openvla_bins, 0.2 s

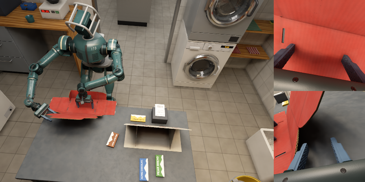R -651 203 1298, 84 54 8, -39 70 -61, 52. L -430 133 1403, -5 75 66, -100 -8 1, 110. Base. Camera 1194, 4 -64 -76

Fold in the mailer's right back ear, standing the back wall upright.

128 118 135 135 114 110 121 128 128 128 128 128 128 255 128 128 128
